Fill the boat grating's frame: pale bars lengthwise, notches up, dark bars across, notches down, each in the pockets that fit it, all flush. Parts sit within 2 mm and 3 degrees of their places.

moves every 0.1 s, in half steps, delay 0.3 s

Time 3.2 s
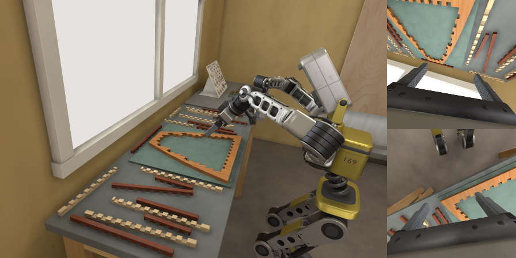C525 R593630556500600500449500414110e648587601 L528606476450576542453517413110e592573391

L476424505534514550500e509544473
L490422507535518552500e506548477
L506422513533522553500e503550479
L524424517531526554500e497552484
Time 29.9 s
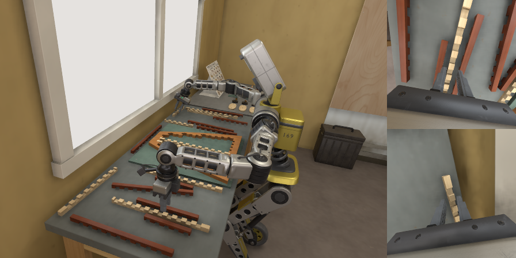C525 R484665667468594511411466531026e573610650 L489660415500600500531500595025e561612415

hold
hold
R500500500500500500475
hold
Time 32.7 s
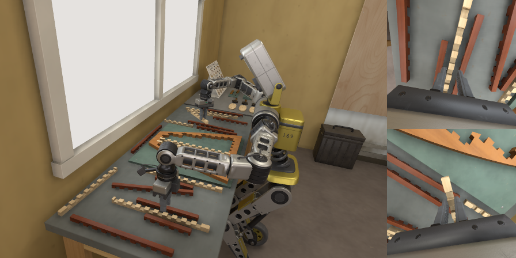C525 R529654607499600496414497449015e584601656 L489660415500600500531500595025e561612415

R554498429508466489500
R552500430509466491500
R551500431509466491500
R551500431509466491500e445480433
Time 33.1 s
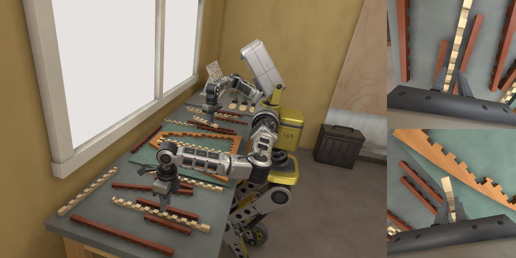C525 R541654591508600503431507428015e575598650 L489660415500600500531500595025e561612415

R550502433510466493500
R544508440508468494500
R537514448506474495500
R525520465504484496500
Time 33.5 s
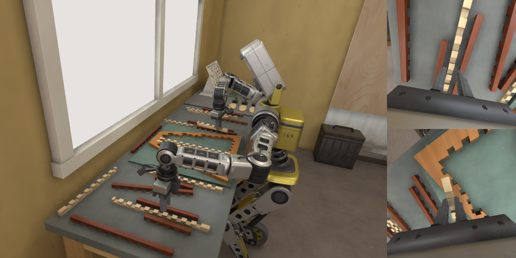C525 R552654575513598513452517414015e563595638 L489660415500600500531500595025e561612415

R512524483502492499500
R504516494500496500500
hold
R500500500
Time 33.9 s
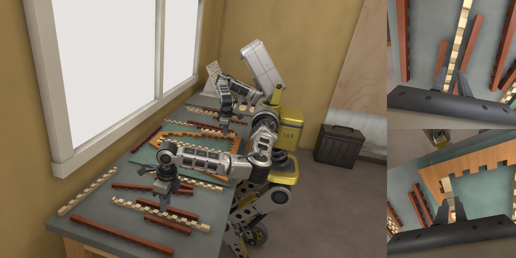C525 R560656564513597521470524408015e554594625 L489660415500600500531500595025e561612415

hold
hold
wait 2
R500506500 L500504500
R499512498498500501500 L500506500
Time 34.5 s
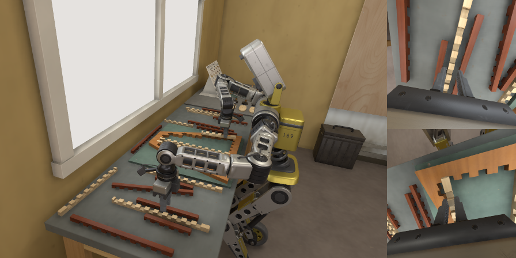C525 R561658564513597521472524407015e554595623 L489660415500600500531500595025e561612415

R497512499 L500510500
R494508501 L501514502
R494510501501500506500 L503518501
R496512500503500510500 L502520499
R499510498 L500520500
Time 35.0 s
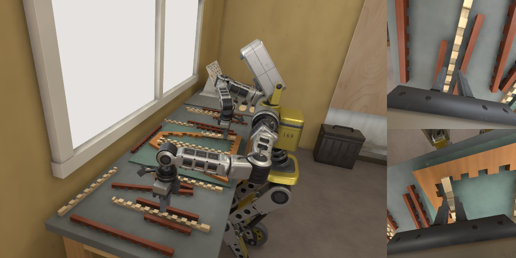C525 R560660563512597521472523407015e553597624 L489661415500600500531500595025e561612415

R500506496502500504500 L498520501
R499504494499500503500 L498520501
R498504492495500503500 L500518500
R499506494483500506500 L500514500
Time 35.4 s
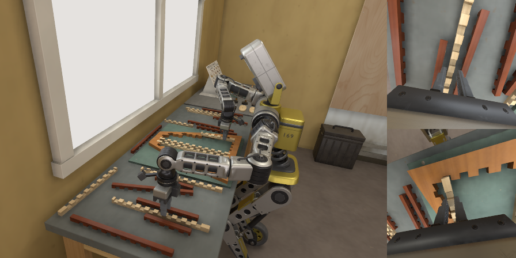C525 R560662563508597522471523407015e553597622 L489665415500600500531500595025e561613414

R498508496473500509500 L500512500
R499510498469500509500 L500508500
R500512500470500508500 L499506498
R500514500482500504500
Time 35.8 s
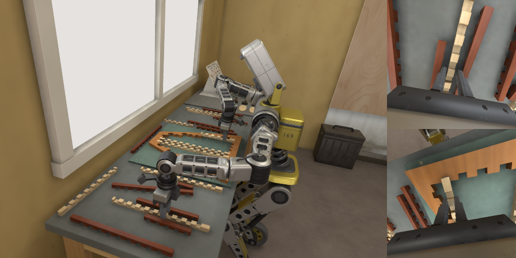C525 R560663563505599515470516406015e555598627 L489669416500600500531500595025e561613414

R501518502
hold
hold
R500500500
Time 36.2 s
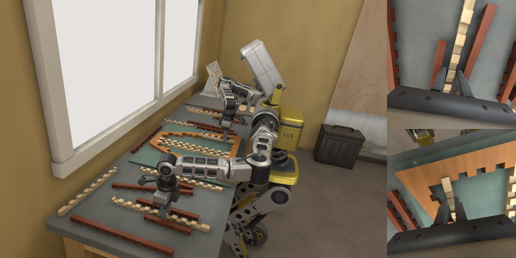C525 R560666563500600499470499405015e559603635 L489671415500600500531500595025e561613414

hold
R500500500500500500510 L500500500500500500475
hold
hold
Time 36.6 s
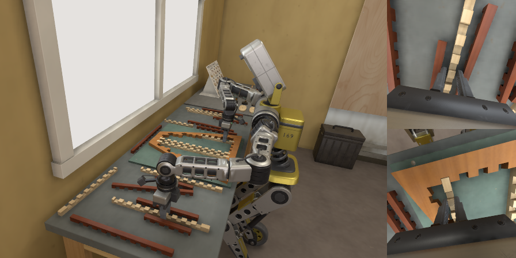C525 R560666563500600499470499405015e560603635 L489670415500600500531500595025e561613414

hold
hold
hold
R500496500 L500496500
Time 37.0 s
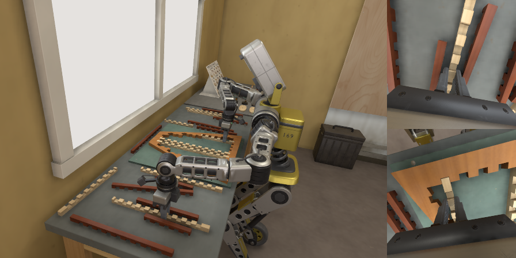C525 R560666563500600499470499405019e560603635 L489670415500600500531500595015e561613414

R499476503 L500478500
R497456513 L502456504
R490456543e541472542 L507440523
R480466577 L511438546504500498500
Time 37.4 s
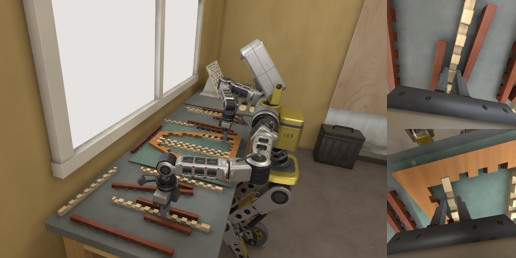C525 R560666563500600499470499405025e560602635 L489670415500600500531500595015e561613414

R474482597 L517454574506500499500
R473494603 L522476594506500499500
R473500607 L525492601506500499500
R473500607 L526498603508500498500
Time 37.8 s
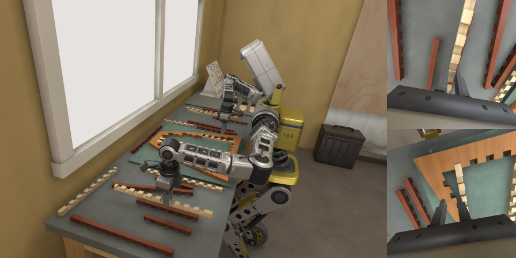C525 R557657575500600499470499405025e568598644 L491658422500600502530498595015e562613414

R475500608 L526502603510500497500
R480502608 L526502603508500498500
R485502610e576506523 L525500606508500498500
R490500610 L525500606508500498500
